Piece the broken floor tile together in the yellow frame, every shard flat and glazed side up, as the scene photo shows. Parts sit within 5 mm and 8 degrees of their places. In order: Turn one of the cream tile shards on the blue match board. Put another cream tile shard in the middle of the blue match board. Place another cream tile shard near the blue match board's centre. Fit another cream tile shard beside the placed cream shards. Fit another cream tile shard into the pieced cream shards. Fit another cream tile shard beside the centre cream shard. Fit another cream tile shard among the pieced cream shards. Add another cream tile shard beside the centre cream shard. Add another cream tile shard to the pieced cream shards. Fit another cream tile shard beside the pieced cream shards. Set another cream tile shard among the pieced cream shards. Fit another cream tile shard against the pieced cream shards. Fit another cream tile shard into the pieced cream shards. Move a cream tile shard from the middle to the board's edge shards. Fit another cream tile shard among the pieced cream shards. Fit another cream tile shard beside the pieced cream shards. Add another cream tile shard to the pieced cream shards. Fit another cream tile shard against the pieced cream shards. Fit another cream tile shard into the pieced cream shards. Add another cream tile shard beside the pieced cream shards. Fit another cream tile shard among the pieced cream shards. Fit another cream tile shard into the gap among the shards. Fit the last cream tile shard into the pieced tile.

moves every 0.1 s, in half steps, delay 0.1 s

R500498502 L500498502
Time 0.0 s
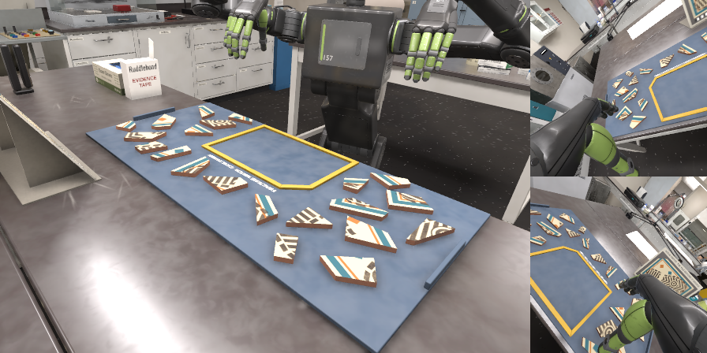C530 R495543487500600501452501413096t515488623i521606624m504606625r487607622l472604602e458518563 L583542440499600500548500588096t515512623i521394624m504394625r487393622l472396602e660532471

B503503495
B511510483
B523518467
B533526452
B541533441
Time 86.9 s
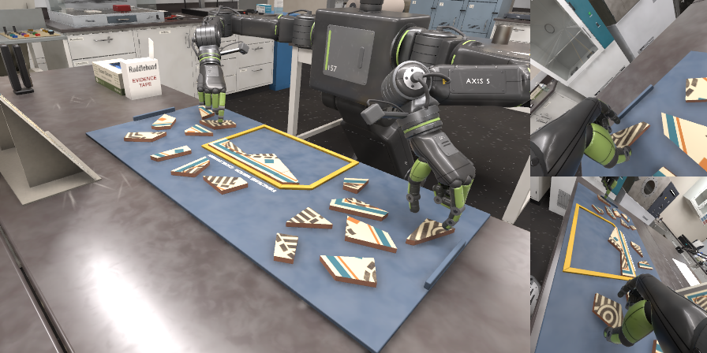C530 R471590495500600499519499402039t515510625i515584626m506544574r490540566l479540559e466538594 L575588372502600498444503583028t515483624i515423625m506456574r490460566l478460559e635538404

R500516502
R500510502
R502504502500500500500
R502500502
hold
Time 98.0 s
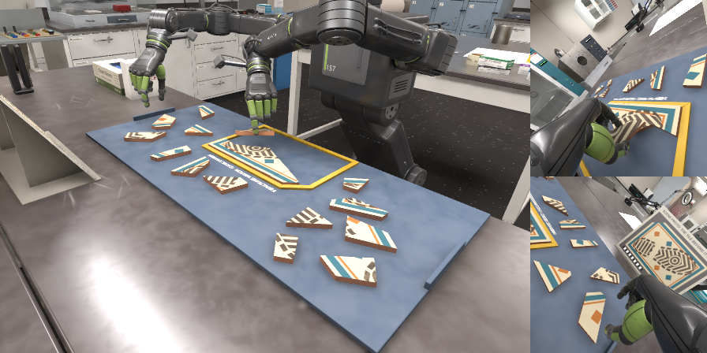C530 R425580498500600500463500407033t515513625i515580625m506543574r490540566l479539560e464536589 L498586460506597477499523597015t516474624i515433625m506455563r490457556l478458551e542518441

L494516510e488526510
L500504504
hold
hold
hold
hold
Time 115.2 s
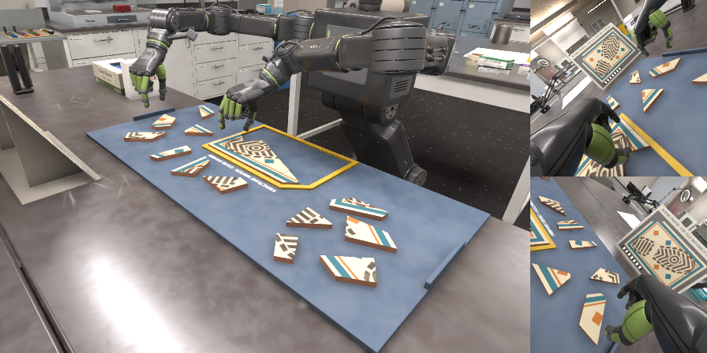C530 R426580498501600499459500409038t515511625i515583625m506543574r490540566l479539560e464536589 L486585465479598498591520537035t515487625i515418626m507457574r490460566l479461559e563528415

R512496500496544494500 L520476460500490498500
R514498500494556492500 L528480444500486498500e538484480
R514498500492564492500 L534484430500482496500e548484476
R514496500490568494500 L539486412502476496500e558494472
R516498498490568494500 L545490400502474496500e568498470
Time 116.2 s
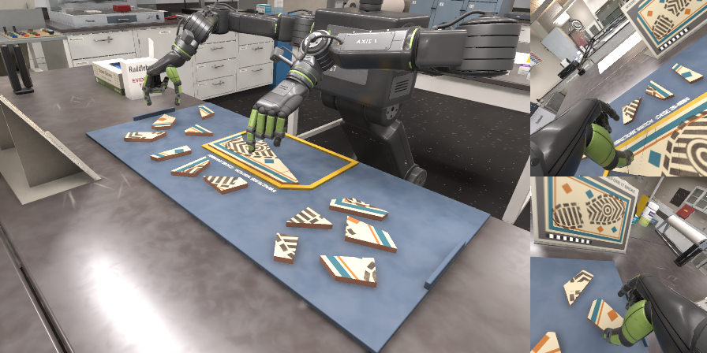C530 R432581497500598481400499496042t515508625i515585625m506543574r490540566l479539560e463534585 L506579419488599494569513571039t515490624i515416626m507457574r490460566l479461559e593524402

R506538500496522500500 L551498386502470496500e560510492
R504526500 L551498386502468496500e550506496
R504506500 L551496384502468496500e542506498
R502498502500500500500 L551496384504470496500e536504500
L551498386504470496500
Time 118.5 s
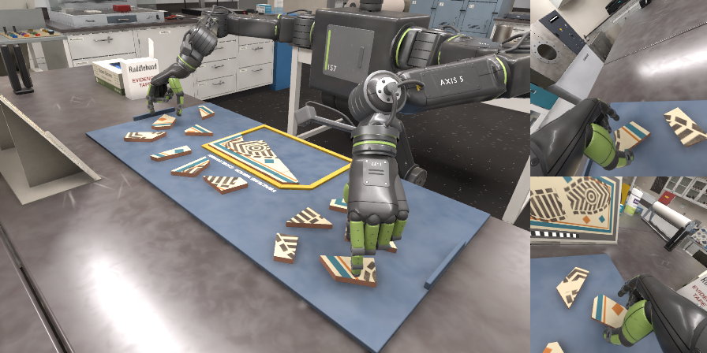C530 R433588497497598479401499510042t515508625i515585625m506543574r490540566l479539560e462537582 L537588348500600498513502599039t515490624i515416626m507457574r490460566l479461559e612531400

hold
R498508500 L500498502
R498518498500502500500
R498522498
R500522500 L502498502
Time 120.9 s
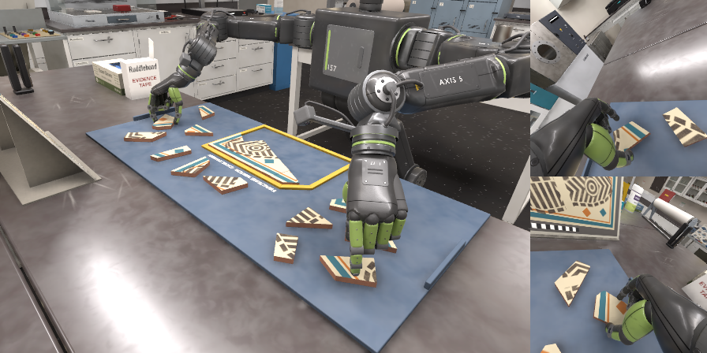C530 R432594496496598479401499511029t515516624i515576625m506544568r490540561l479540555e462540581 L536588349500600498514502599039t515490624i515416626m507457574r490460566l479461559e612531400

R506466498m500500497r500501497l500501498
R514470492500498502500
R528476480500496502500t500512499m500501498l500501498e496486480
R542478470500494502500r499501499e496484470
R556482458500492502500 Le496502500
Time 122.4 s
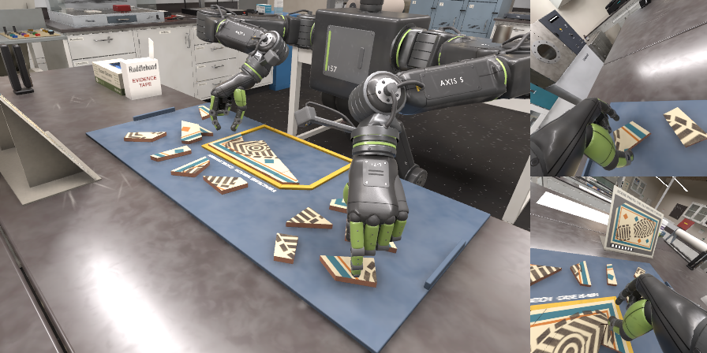C530 R480584460493597477401490487014t515526624i515567625m507543572r490540564l479539558e465534537 L537588348500600498513502599039t515490624i515416626m507457574r490460566l479461559e612531400

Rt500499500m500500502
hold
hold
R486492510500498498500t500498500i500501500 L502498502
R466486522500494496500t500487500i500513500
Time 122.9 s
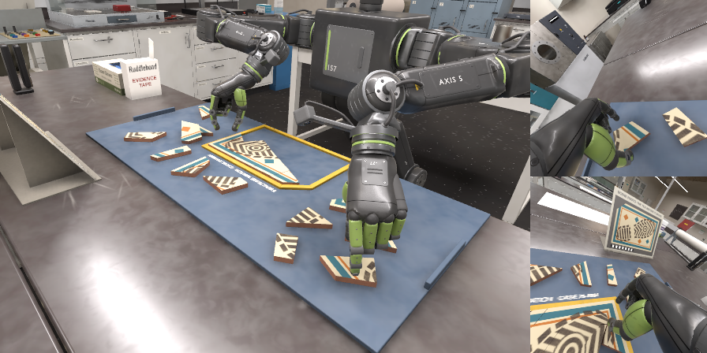C530 R480584460493597477401490486016t515525624i515569626m507543574r490540566l479539560e465534537 L536588349500600498514502599039t515490624i515416626m507457574r490460566l479461559e612531400

R444486536500490494500t500483500i500517500
R426490543500488494500
R418496547500488492500e487500590
R418504545502488492500
R438512536502490494500
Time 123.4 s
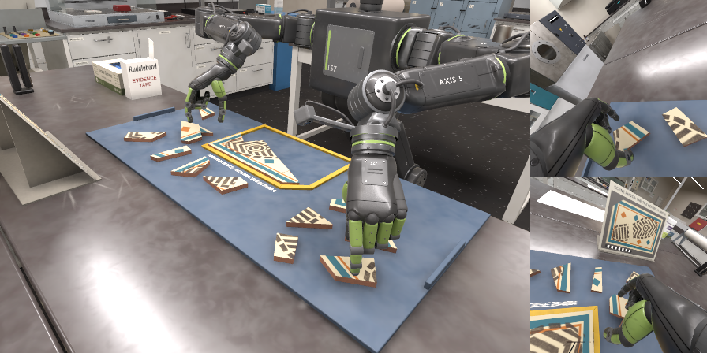C530 R463582469501597478403496478041t515508624i515586626m507543575r490540566l479539560e461534557 L536588349500600498514502599039t515490624i515416626m507457574r490460566l479461559e612531400

R460518524500492496500
R480512512
R494504506
hold
hold
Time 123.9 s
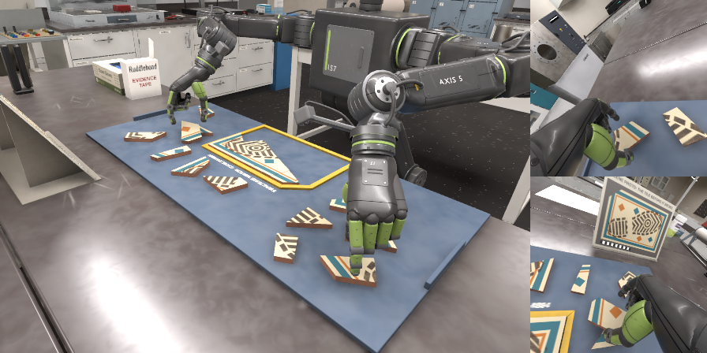C530 R453585474505598479404499472042t515508624i515586626m507543575r490540566l479539560e460536567 L536588349500600498514502599039t515490624i515416626m507457574r490460566l479461559e612531400

R508508494516506504500
R512520486530512508500
R510524486526510506500
R506524492516506504500
R504518500508502502500
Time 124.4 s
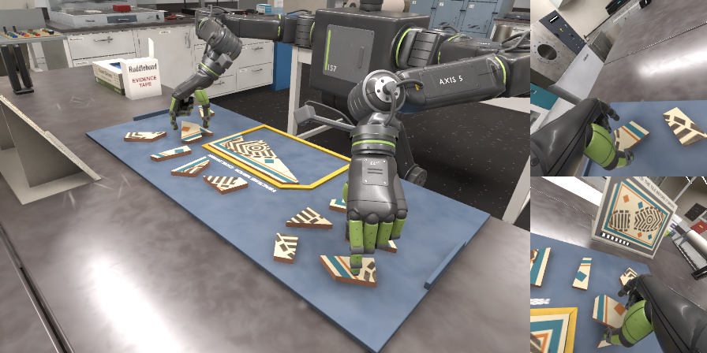C530 R455588473501600492403499477042t515508624i515586626m507543575r490540566l479539560e461535556 L536588349500600498513502599039t515490624i515416626m507457574r490460566l479461559e612531400

R502512504
hold
hold
hold
Rt500507500i500495500
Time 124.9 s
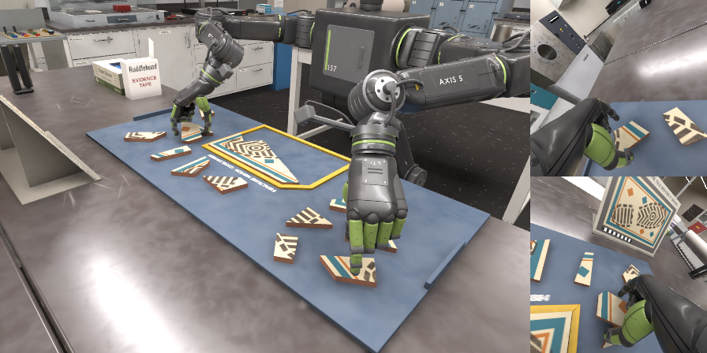C530 R455592472500600497402500478042t515508624i515586626m507543575r490540566l479539560e461536553 L536588349500600498514502599039t515490624i515416626m507457574r490460566l479461559e612531400

Rt500513500i500489500
Rt500512500i500489500
Rt500510500i500488500
Rt500500499i500497499m500500499
Rt501504499i501493499m500500498r500500498l500500499
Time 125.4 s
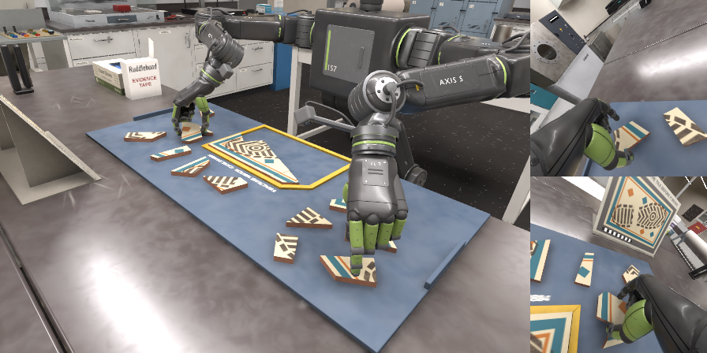C530 R455592472500600497402500478029t515517625i514578626m507543575r490540566l479539560e461536553 L537588349500600498513502599039t515490624i515416626m507457574r490460566l479461559e612531400

Rt501510498i502490498m500500497r500500497l501500497
Rm500500497r500500497
Rt501513498i501488498m500500497r500500497l501501497
Rm500500497r500500497
R500496504m500500497r500500497l500500498e500494500
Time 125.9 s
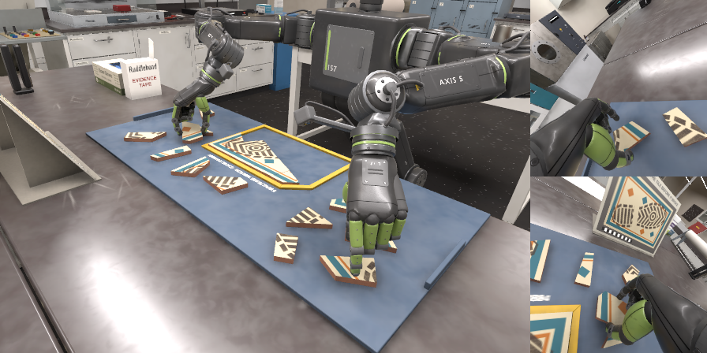C530 R455592472500600497402500478029t515516624i515576625m507543571r490540562l479539556e461536553 L536588349500600498514502599039t515490624i515416626m507457574r490460566l479461559e612531400

R500482504m500500497r500500497l500500498e502484496
R502468502
R510460498m500500497r500501497l500501498
R520456490
R536464478496498502500m500500497l500501498
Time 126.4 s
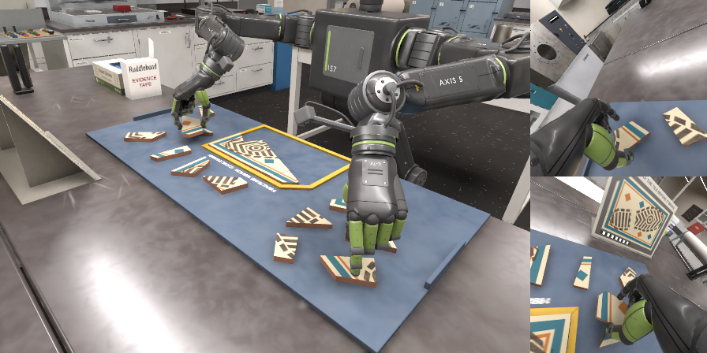C530 R456587472500600497402500478029t515516624i515576625m507544566r490541558l479540553e461533553 L536588349500600498514502599039t515490624i515416626m507457574r490460566l479461559e612531400

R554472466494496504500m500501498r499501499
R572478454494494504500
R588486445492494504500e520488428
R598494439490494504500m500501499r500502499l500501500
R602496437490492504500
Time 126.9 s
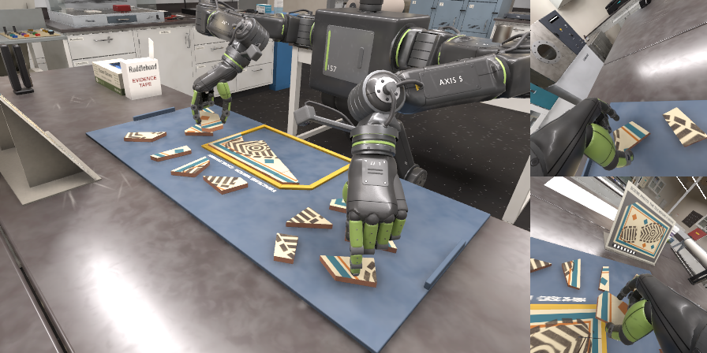C530 R472580460497600492403495474029t515516624i515576625m507544563r490542556l478541551e465529540 L536588349500600498513502599039t515490624i515416626m507457574r490460566l479461559e612531400

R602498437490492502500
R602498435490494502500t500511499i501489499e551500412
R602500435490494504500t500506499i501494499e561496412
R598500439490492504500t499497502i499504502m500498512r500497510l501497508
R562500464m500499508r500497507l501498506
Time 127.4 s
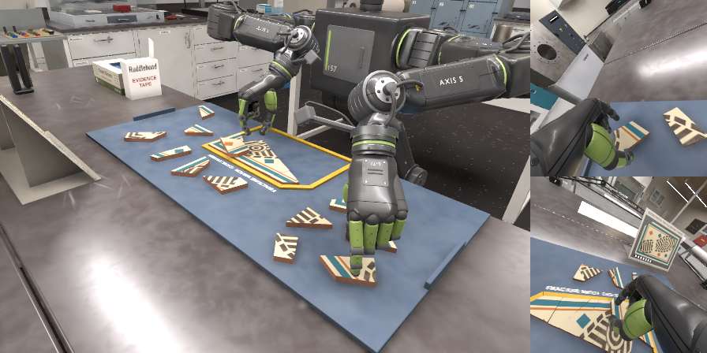C530 R501580441495598483406489469009t516530623i516563624m507545562r490543556l478542551e478529515 L537588349500600498513502599039t515490624i515416626m507457574r490460566l479461559e612531400

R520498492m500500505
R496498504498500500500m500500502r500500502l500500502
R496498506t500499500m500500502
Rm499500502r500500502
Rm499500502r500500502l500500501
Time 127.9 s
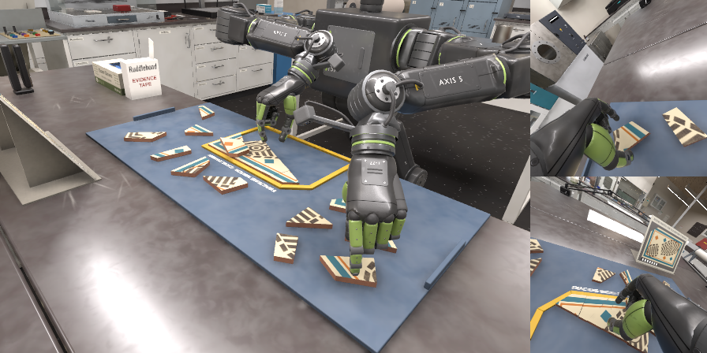C530 R508580436494598480406487467016t515525624i515569626m507543572r490540564l478539558e482530509 L536588349500600498514502599039t515490624i515416626m507457574r490460566l479461559e612531400

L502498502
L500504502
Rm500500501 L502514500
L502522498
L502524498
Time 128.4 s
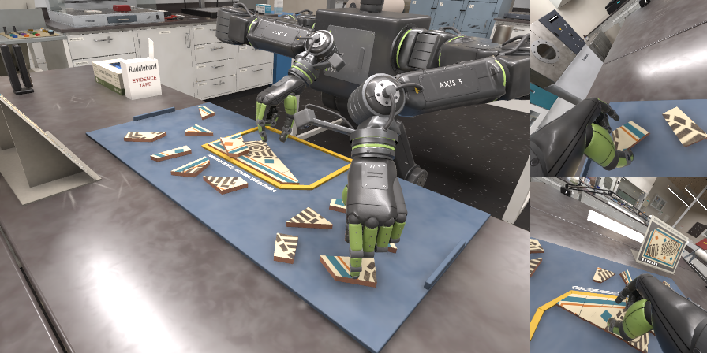C530 R508580436494598480406487467016t515525624i515569626m506543574r490540566l478539559e483530509 L537590348500600498514502599039t515490624i515416626m507457574r490460566l479461559e612531400

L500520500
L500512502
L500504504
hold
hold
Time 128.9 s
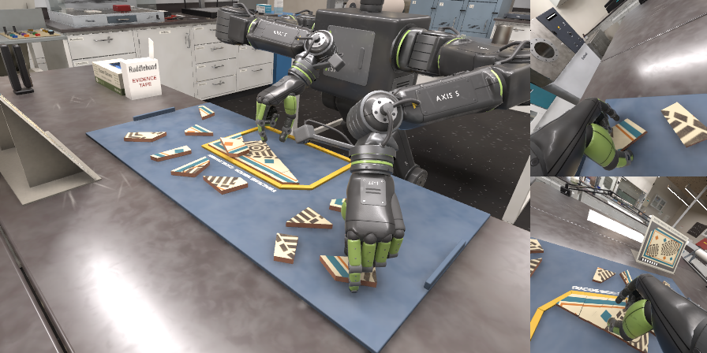C530 R508580436494598480406487467016t515525624i515569626m506543574r490540566l478539559e482530509 L537595348500600498513502599039t515490624i515416626m507457574r490460566l479461559e612533399

hold
hold
R494496504500494500500t500495500i500506500 Lt500490500i500506500
R484494506502486500500 Lt500487500i500509500
R468494508502474500500 Lt500488500i500510500
R454496510504460500500 Lt500494500i500509500
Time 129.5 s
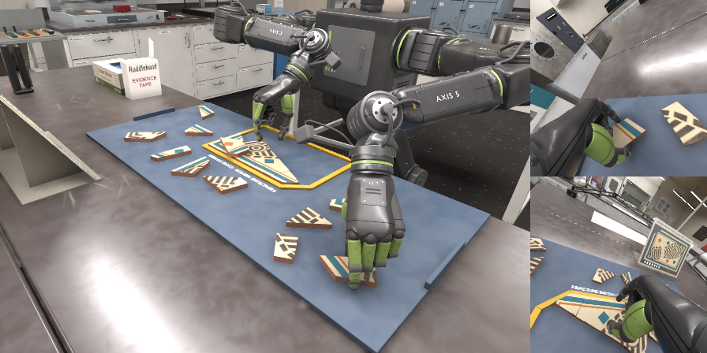C530 R506579436496598480409488460023t515521624i515574626m506543574r490540566l478539559e481530512 L537595348500600498514502599027t515481625i515422626m507457574r490460566l479461559e612534399

R438496512506448500500 Lt500498499i500505499r500500499
R428494512506436500500e445502592 Lt501494498i501509498m500500497r500500497l500500498
R420496513506430500500e451506596 Lt501489498i502511498
R418496515506428502500e463506586 Li501509498m500500497r500500497l501500497
R424498513506432504500e478498564 Lt501487498i501511498m500500497r500500497
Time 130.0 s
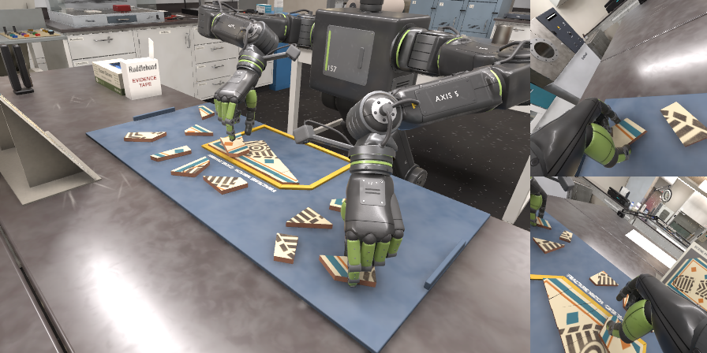C530 R487579439505599487445492417024t515520624i515575626m506543574r490540566l478539559e467531533 L537595348500600498513502599026t515481624i515425625m507457571r490460563l479461558e612533399

R432496512504440504500 Lm500500497r500500497l501500498
R434496510504442504500 L502494502m500500497r500500497l500500498
R436496510502444504500 L502484502
R436496512502444506500 L500472502m500500497r500499497l500500498
R432500514502440508500 L500466508500502500500
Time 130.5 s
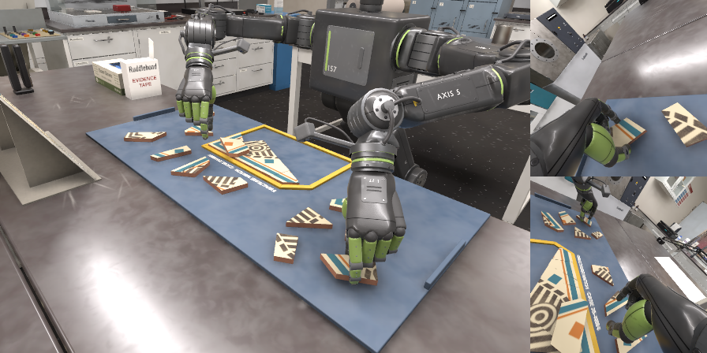C530 R468579442507600495499495400024t515520624i515575626m506543574r490540566l478539559e463534544 L537593348500600498513502599025t515481624i515425625m507457567r490460559l479461554e612533400

R432504512502436508500 L498466514500504500500m500500497l500499498
R436510512502438508500 L494466524500506500500m500499498r499499498
R446518512500448506500 L490468536498508500500
R458528510500458504500 L486472554498514500500e506486502
R474536508500474504500 L482478570498518500500m500499499r500498499l500499499e506486502
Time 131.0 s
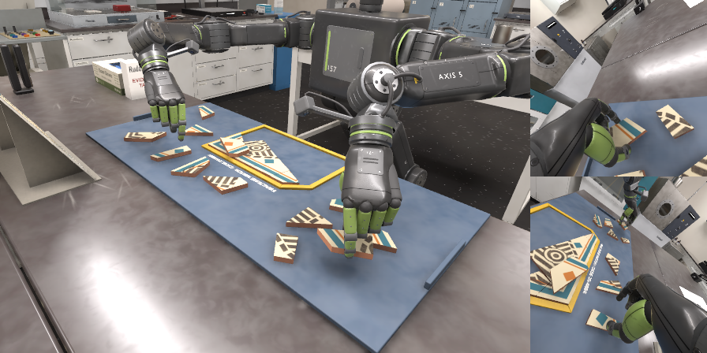C530 R451582444503600499551497414024t515520624i515575626m506543574r490540566l478539559e466541533 L535585354500600497519503598026t515481624i515425625m507456563r490458556l479460552e614531400

R486530508500486504500 L475480586496522500500e506490502
R492514508 L469486602496526502500e498496500
R500502504500498502500 L465490614496530502500e494496500
L463494622496532502500e484494500
L463498626496534500500e472494500
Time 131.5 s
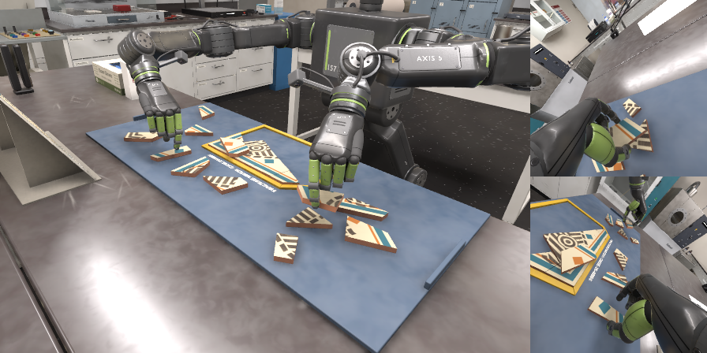C530 R448588445502600499559498419024t515520624i515575626m506543574r490540566l478539559e470543526 L526582380497600494543507590026t515481624i515425625m507455562r490457556l478459551e616528400

R500496504 L463498624496534502500e466492500
L461498624498534502500e458492500
L461498626498534502500e446490502
L463498628496532502500e436492504
L463498626496532504500e430490508
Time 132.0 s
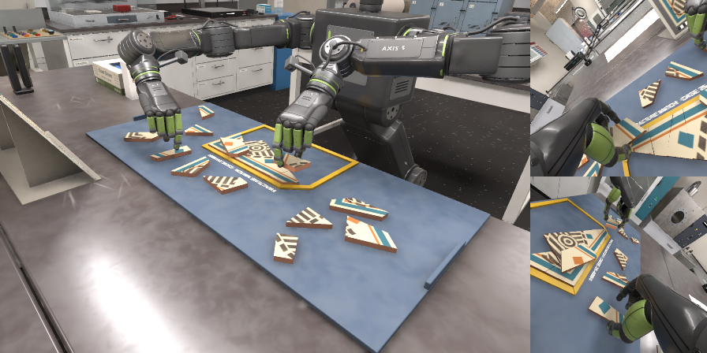C530 R448588445501600499559498419024t515520624i515575626m506543574r490540566l478539559e470543526 L516582414493599492569511572026t515481624i515425625m507455562r490457556l478459551e605526400

L463500624498534504500e426490513
L461500626498534504500e418488519
L463500622498532504500
L465502618498532504500
L469506606498530504500
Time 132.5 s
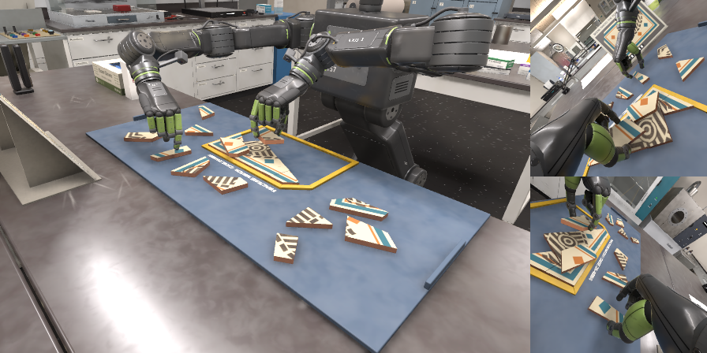C530 R448588445501600499559498419024t515520624i515575626m506543574r490540566l478539559e470543526 L505582448487599492587515547026t515481624i515425625m507455562r490457556l478459551e584523405

L473510592500526504500e434504532
L477512576500520504500
L484514560500516502500
L488518544500512502500
L494522528500508502500
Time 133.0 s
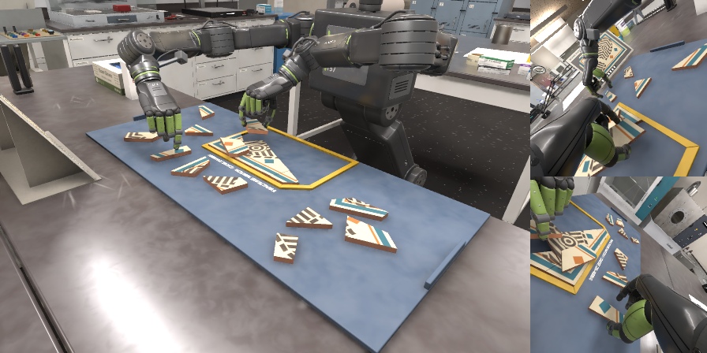C530 R448588445501600499559498419024t515520624i515575626m506543574r490540566l478539559e470543526 L498586470483598494594518528026t515481624i515425625m507455562r490457556l478459551e566525413

L498518514
L500508506500502500500
hold
hold
hold
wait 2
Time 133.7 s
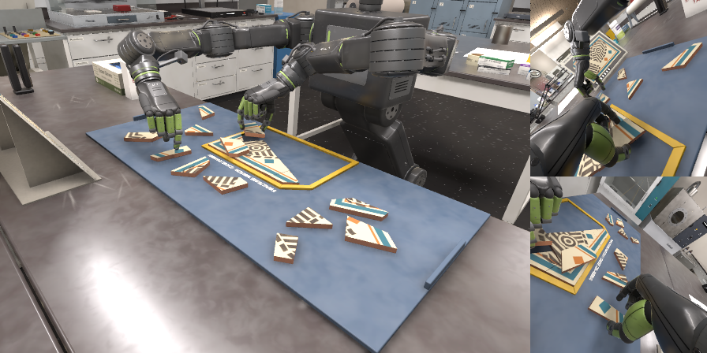C530 R448588445501600499559498419024t515520624i515575626m506543574r490540566l478539559e470543526 L497589473482598495595518525026t515481624i515425625m507455562r490457556l478459551e562528415

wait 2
R504506502498500500500 L502502500496500498500
R506516502 L502506500492500496500
R504522502 L500510502492500498500
R504522500 L500512502
R504516500 L502510500
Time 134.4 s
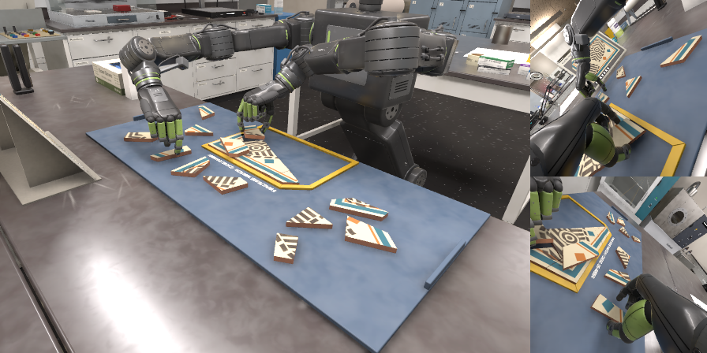C530 R448592445502600498559498419024t515520624i515575626m506543574r490540566l478539559e469545527 L497591473484598490595518524026t515481624i515425625m507455562r490457556l478459551e560528416

R504510500 L502508500
L500504500
L498500500e498494504
L498496500500498500500e498496502
hold
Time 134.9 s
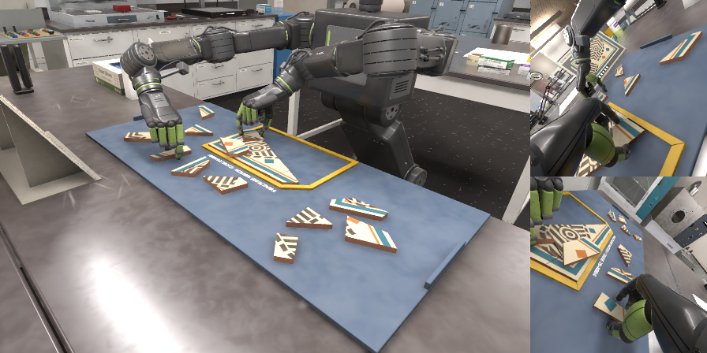C530 R448594445502600498559498419024t515520624i515575626m506543574r490540566l478539559e470547526 L496593473484598490595518524026t515481624i515425625m507455562r490457556l478459551e560529417

hold
hold
hold
Rt501507500i500493500 L502498502t500491499i501509499
Rt500513500i500487500 Lt500497500i500503500
Rt500513500i500487500 Lt500501500i500499500
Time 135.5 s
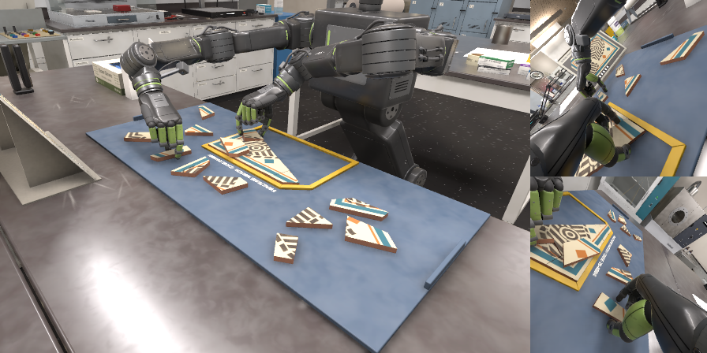C530 R448594445502600498559498419019t515524624i515571626m506543574r490540566l478539559e470547526 L496593473484598490595518525026t515481624i515425625m507455562r490457556l478459551e559529417

Rt500506500i500495499 L502498500t500503500i500497500
Rt501503499i501495498m500500499r500500499 Lt500504500i500496500
Rt501507497i501490497m500500497r500500497l501500498
Rt501510496i501488496 Lt500503500
Ri501490497m500500497r500500497l501500497
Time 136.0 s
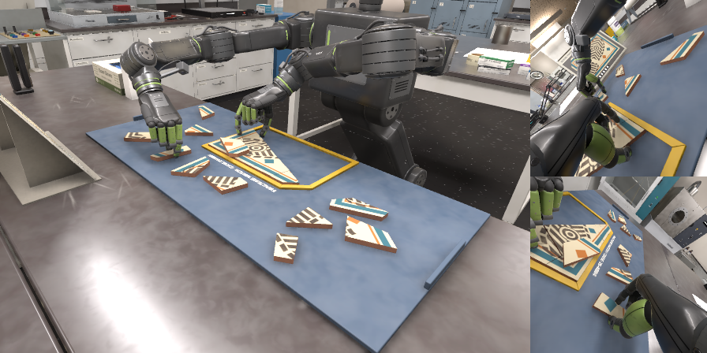C530 R448594445502600498559498419011t515528624i515565626m506543572r490540564l479539558e470547526 L496593473484598490595518525032t515484624i515420626m507455562r490457556l478459551e559529417

Rt501513497i502488497m500500497r500500497 Lt500503500
Ri502489497m500500497r500500497l501500498
Rm500500497r500500497l500500498 L502498500
R502494502 L496498498
R502490502m500500497r500501497l500500498 L492498498
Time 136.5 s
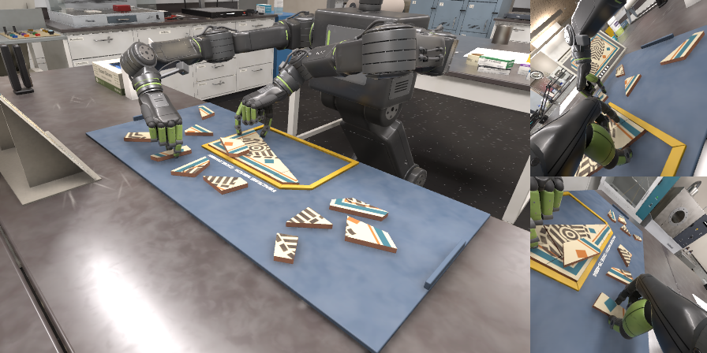C530 R448594445502600498559498419011t515528624i516565625m506544568r490540560l479540555e470547526 L496593472484598490595518525034t515487624i515420626m507455562r490457556l478459551e559529417

R504484502 L494500500t501500500
R504480502m500500497r500501498l500501498
R504476502
R504476502 L502498500t501499500
R502478502m500501498r499501499l500501499 L504490500t501498500
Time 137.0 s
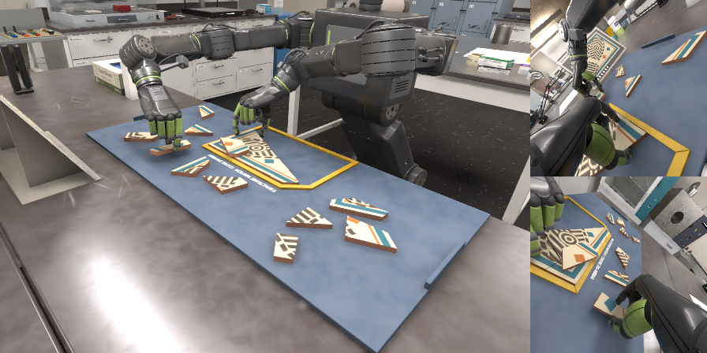C530 R449590445502600498559498419011t515528624i516565625m506544564r490541557l478541552e469545527 L494593472485598490595518525035t515488624i515420626m507455562r490457556l478459551e559529417

R502482502 L504480502
R504486500 L504470502e506478500
R504492502 L504468502m500501504r500501502l500501502e506478500
L504478502t499500500m500501506r500502506l501502505e504486500
R502496502 Lm500500506r500501504l500501504
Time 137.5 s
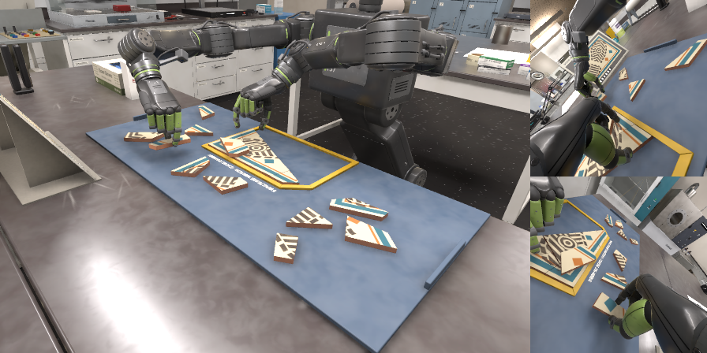C530 R448587445501600498559497419011t515528624i515565625m506545562r490542556l478541551e469543527 L495587472484598490595518525033t515486624i515420626m507456565r490458557l478459552e560525417

L502498500m500500506r500503504
Lm500501505r500502504l500500502
Lm500501504
hold
Lt500501500i501498500m500500502
Lt500507501i502492501m499499512
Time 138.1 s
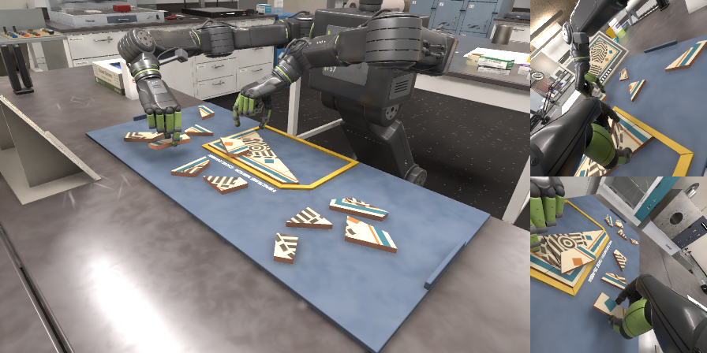C530 R448587445502600498559497419011t515528624i515565625m506545562r490542556l478541551e469543526 L495587472484598490595518525033t515486624i515420626m507457573r490461564l478460557e560525417

Lt500516501i505484501m498489532r500500501l500500501
Lt500521499i506479499m499461546
Lt501518498i506486499m501441536r500499501l501500502
R504498502 Li504492498m502457516r500499501
Lt500504499m501475501
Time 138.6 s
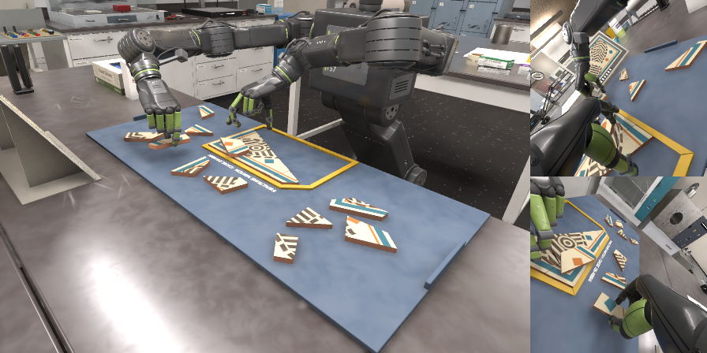C530 R448587445502600498559497419011t515528624i515565625m506545562r490542556l478541551e469543527 L495587472484598490595518525092t515510624i522397625m506409626r490460565l479461559e560525417

Lm500490499
hold
R502488508500506500500 L498490494502500498500t500489501i500514501m500512500
R502470520500516500500 L494478482504500496500m500512500
R498464538500528502500 L488474466504498494500t500486501i500512500m500512500
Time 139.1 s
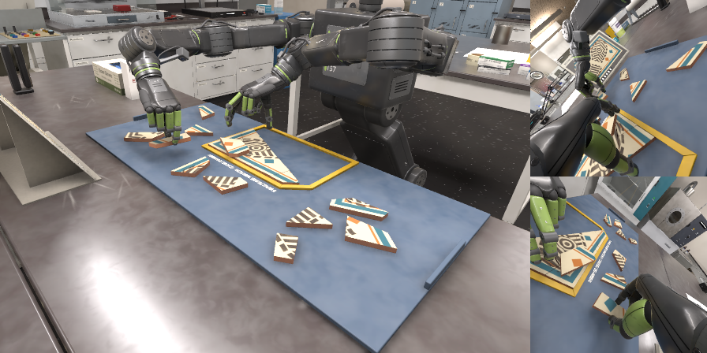C530 R448585446502600498556498417011t515528624i515565625m506545562r490542556l478541551e469543528 L494586471485599491595516525087t515505624i523404626m506402625r490460566l479460559e561524417

R498474556502542502500e465490602 L480480450506494490500t500494500i500499500m500501500
R498488568502550500500e469488612 L476488440508494488500t500494500i500502500m500504500r500500499
R498498572500554498500 L474496434510494488500t500495500i500504500m500505500r500500501
R500506564502550498500 L476506438510496490500i500504500r500500501
R500508544502536498500 L482510454506496494500t500499500i500499500m500501500e510508492
